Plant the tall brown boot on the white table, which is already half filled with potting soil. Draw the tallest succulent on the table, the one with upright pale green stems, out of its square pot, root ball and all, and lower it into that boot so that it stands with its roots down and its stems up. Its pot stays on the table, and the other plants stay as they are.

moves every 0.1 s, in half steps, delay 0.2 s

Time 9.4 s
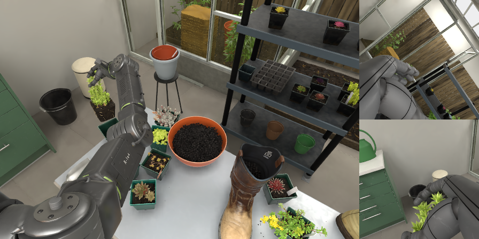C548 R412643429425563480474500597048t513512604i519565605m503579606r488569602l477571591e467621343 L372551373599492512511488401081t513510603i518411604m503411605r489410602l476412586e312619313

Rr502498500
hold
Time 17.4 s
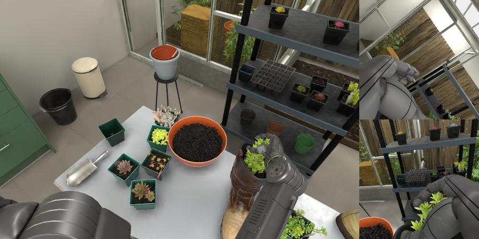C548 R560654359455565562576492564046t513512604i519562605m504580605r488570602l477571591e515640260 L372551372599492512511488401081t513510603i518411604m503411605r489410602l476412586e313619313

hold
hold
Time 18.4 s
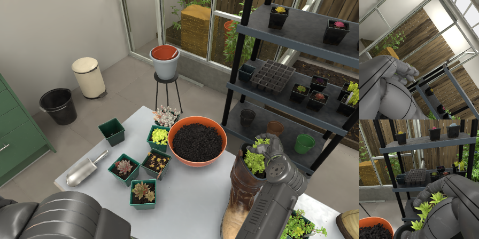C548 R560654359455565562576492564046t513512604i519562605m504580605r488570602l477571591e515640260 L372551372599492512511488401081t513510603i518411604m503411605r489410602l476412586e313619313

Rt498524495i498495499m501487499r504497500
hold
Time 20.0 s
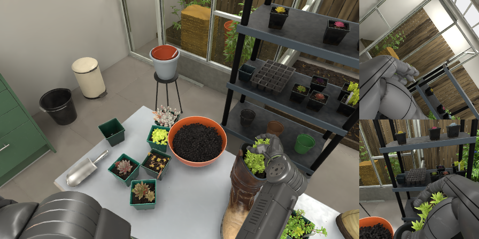C548 R560654359455565561576492564045t512512604i518562605m505580605r488570602l477571591e515640260 L372551372599492512511488401081t513510603i518411604m503411605r489410602l476412586e313619313

hold
hold
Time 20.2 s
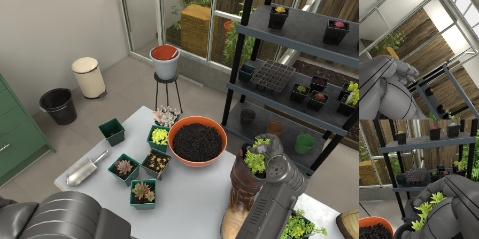C548 R560654359455565561576492564045t512512604i518562605m505580605r488570602l477571591e515640260 L372551372599492512511488401081t513510603i518411604m503411605r489410602l476412586e313619313

hold
hold
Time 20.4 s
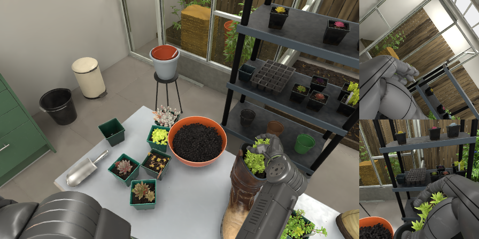C548 R560654359455565561576492564045t512512604i518562605m505580605r488570602l477571591e515640260 L372551372599492512511488401081t513510603i518411604m503411605r489410602l476412586e313619313

hold
hold
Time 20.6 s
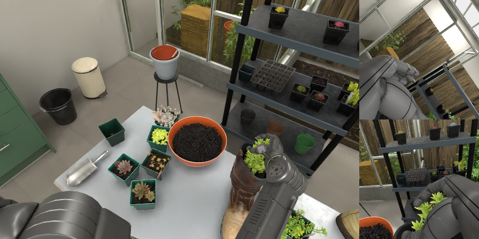C548 R560654359455565561576492564045t512512604i518562605m505580605r488570602l477571591e515640260 L372551372599492512511488401081t513510603i518411604m503411605r489410602l476412586e313619313

hold
hold
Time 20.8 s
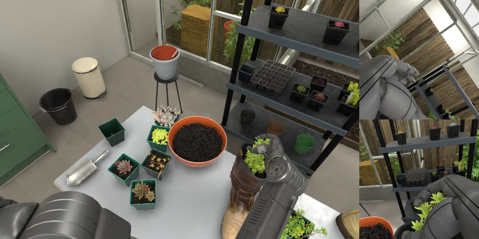C548 R560654359455565561576492564045t512512604i518562605m505580605r488570602l477571591e515640260 L372551372599492512511488401081t513510603i518411604m503411605r489410602l476412586e313619313

hold
hold
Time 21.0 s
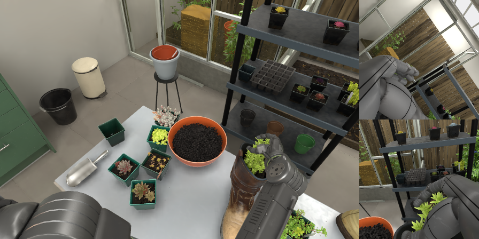C548 R560654359455565561576492564045t512512604i518562605m505580605r488570602l477571591e515640260 L372551372599492512511488401081t513510603i518411604m503411605r489410602l476412586e313619313

hold
hold
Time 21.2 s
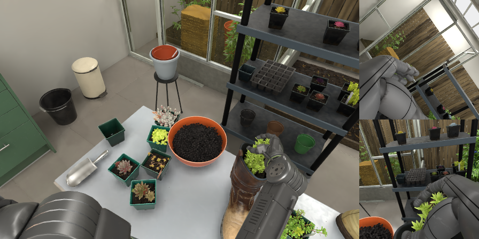C548 R560654359455565561576492564045t512512604i518562605m505580605r488570602l477571591e515640260 L372551372599492512511488401081t513510603i518411604m503411605r489410602l476412586e313619313

hold
hold
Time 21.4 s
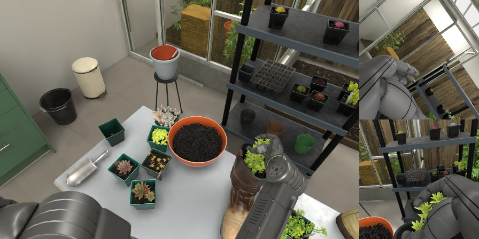C548 R560654359455565561576492564045t512512604i518562605m505580605r488570602l477571591e515640260 L372551372599492512511488401081t513510603i518411604m503411605r489410602l476412586e313619313

hold
hold
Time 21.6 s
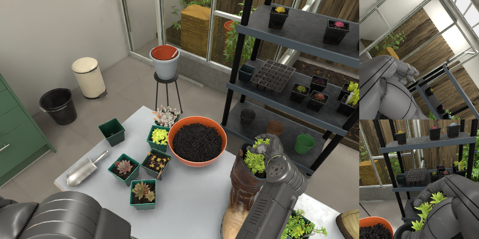C548 R560654359455565561576492564045t512512604i518562605m505580605r488570602l477571591e515640260 L372551372599492512511488401081t513510603i518411604m503411605r489410602l476412586e313619313

hold
hold
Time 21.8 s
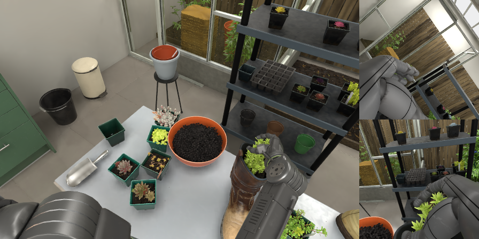C548 R560654359455565561576492564045t512512604i518562605m505580605r488570602l477571591e515640260 L372551372599492512511488401081t513510603i518411604m503411605r489410602l476412586e313619313

hold
hold
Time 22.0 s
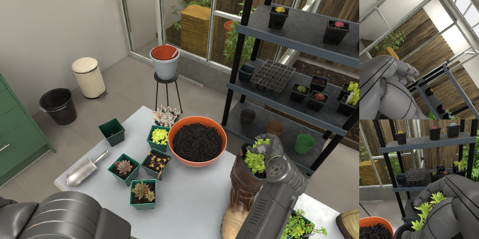C548 R560654359455565561576492564045t512512604i518562605m505580605r488570602l477571591e515640260 L372551372599492512511488401081t513510603i518411604m503411605r489410602l476412586e313619313

Rt499522496m499488499r504496500
R497504502t499511499i499498500m500494500r502498500
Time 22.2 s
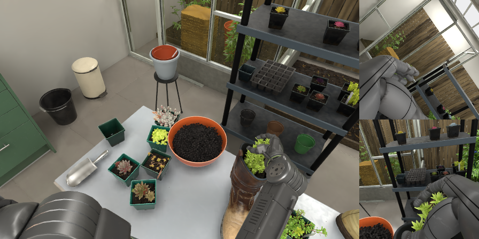C548 R560654359455565561576492564045t512512604i518562605m505580605r488570602l477571591e515640260 L372551372599492512511488401081t513510603i518411604m503411605r489410602l476412586e313619313

Rt500499500i500501500m501500500r500501500
Rm500501500l500501500
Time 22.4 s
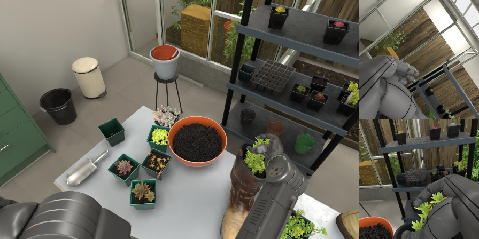C548 R560654359455565561576492564046t512512604i518562605m505580604r488570602l477571591e515640260 L372551372599492512511488401081t513510603i518411604m503411605r489410602l476412586e313619313

Rt500499500i500502500m500502500r500502500l500502500
Ri500503500m500502500r501503500l500503500
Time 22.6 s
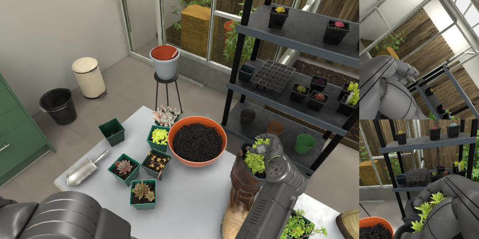C548 R559654360455564562576492564050t513509604i518563604m506581604r487571602l477571591e515640260 L372551372599492512511488401081t513510603i518411604m503411605r489410602l476412586e313619313

R499502498t500499500i500504500m500504500r501504500l500504500
Rt500490501i499515501m498509501r501508500l500507499
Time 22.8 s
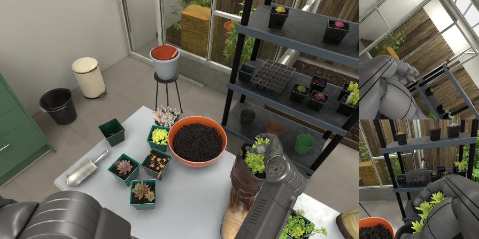C548 R559654360455564562576492564052t512508604i519565604m506582604r488573602l477573591e515641260 L372551372599492512511488401081t513510603i518411604m503411605r489410602l476412586e313619313

Rt500487500i499516500m498508501r501507500
Rt500490500i498516499m498504501r501508500l500505498
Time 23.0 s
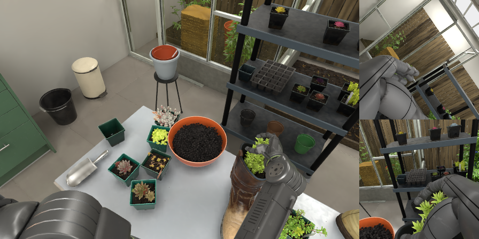C548 R559654360454564562576492564060t512505604i519571605m505586605r488575602l477577591e515641260 L372551373599492512511488401081t513510603i518411604m503411605r489410602l476412586e313619313

Rt500496500i499512498m499500500r502507500l500504498
R501486494t500494499i499513496r501508500l500506497
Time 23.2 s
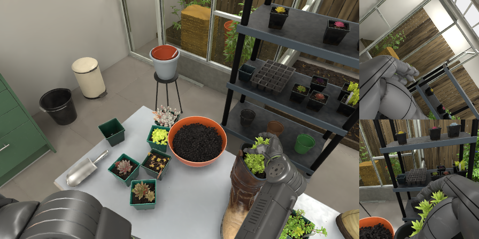C548 R560654360454564562576492565077t512497604i518582605m504591605r489581602l477579590e515641260 L372551373599492512511488401081t513510603i518411604m503411605r489410602l476412586e313619313

R504472488r500506500l500506497
R512450478i500501500
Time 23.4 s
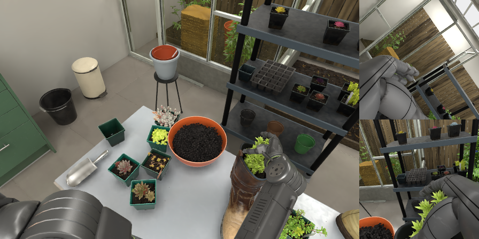C548 R560654360454564562576492565080t512495604i517590603m503590605r490586602l477582589e515641260 L372551373599492512511488401081t513510603i518411604m503411605r489410602l476412586e313619313

R515432466i501495503
R520420448i501494503
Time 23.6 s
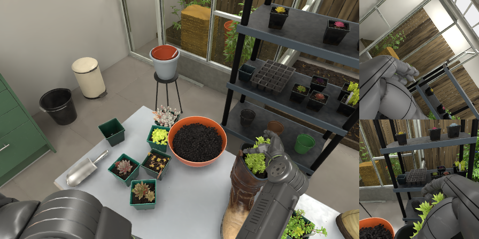C548 R560651359454564562576492565080t512491604i517594602m503590605r490589602l477586587e516640260 L372551373599492512511488401081t513510603i518411604m503411605r489410602l476412586e313619313

R520412429m500499500
R518412408
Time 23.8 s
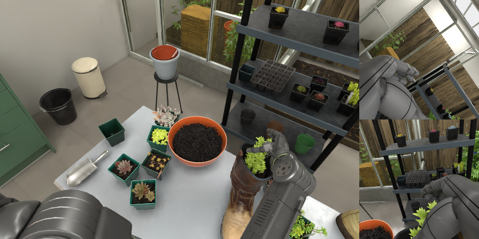C548 R562645355454564562576492564080t512491603i517590604m503590605r489589602l477587586e517638258 L372551373599492512511488401081t513510603i518411604m503411605r489410602l476412586e313619313

R517414392m500499500e500476442
R514420387m500499500e497476442
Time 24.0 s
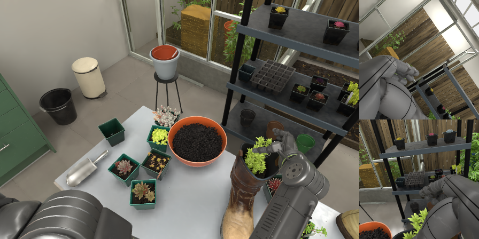C548 R564638349454564562576492564080t512491603i518588604m503589605r489589602l477587586e518636254 L372551373599492512511488401081t513510603i518411604m503411605r489410602l476412586e313619313

R512428393
R509442412
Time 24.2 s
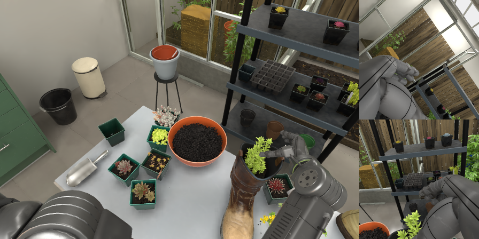C548 R565631340454564562576492564080t512491603i518588605m503589605r489589602l477587586e517634249 L372551373599492512511488401081t513510603i518411604m503411605r489410602l476412586e313619313

R505458436e498480465
R502474460e499482474
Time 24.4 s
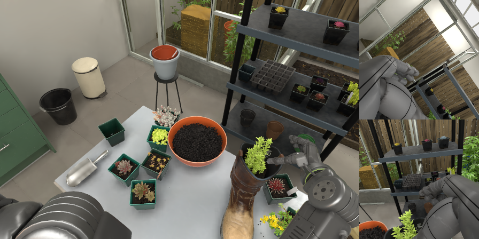C548 R566626332454564562576492564080t512491603i518588605m503588605r489589602l477587586e517632246 L372551372599492512511488401081t513510603i518411604m503411605r489410602l476412586e313619313

R500486478
hold
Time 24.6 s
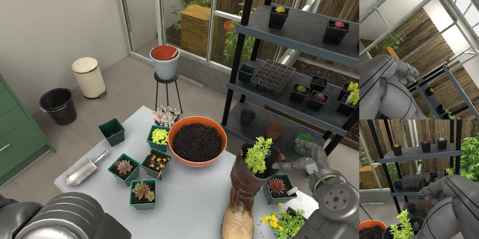C548 R567623328454564562576492564080t512491603i518588605m503588605r489589602l477587586e517631243 L372551373599492512511488401081t513510603i518411604m503411605r489410602l476412586e313619313

R498496494
hold
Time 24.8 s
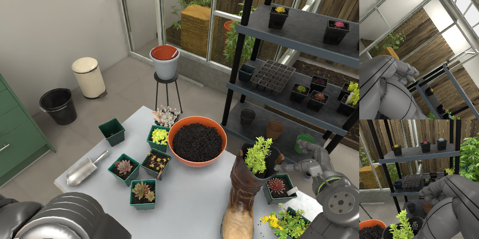C548 R567623327454564562576492564080t512491603i518588605m503588605r489589602l477587586e517630242 L372551373599492512511488401081t513510603i518411604m503411605r489410602l476412586e313619313

hold
hold
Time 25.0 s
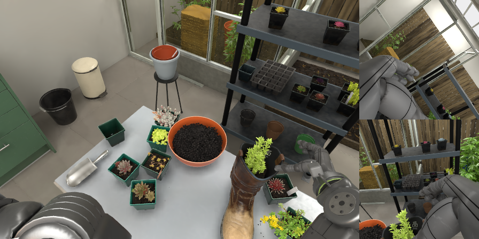C548 R567623327454564562576492565080t512491603i518588605m503588605r489589602l477587586e517630242 L372551373599492512511488401081t513510603i518411604m503411605r489410602l476412586e313619313

hold
hold
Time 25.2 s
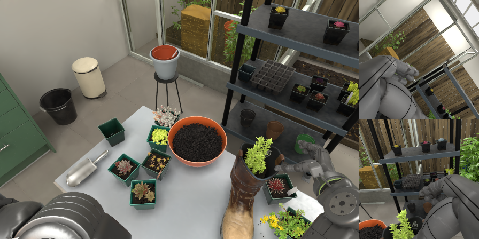C548 R567623327454564562576492565080t512491603i518588605m503588605r489589602l477587586e517630242 L372551373599492512511488401081t513510603i518411604m503411605r489410602l476412586e313619313

hold
hold
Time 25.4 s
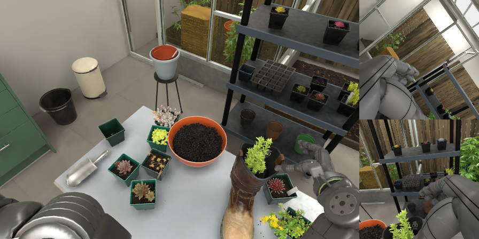C548 R567623327454564562576492565080t512491603i518588605m503588605r489589602l477587586e517630242 L372551373599492512511488401081t513510603i518411604m503411605r489410602l476412586e313619313

hold
hold
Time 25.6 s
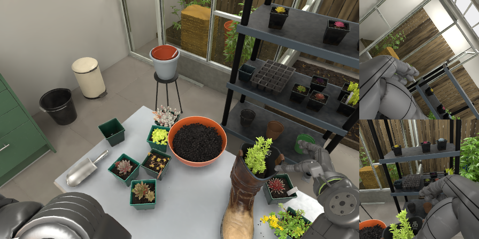C548 R567623327454564562576492565080t512491603i518588605m503588605r489589602l477587586e517630242 L372551373599492512511488401081t513510603i518411604m503411605r489410602l476412586e313619313

done
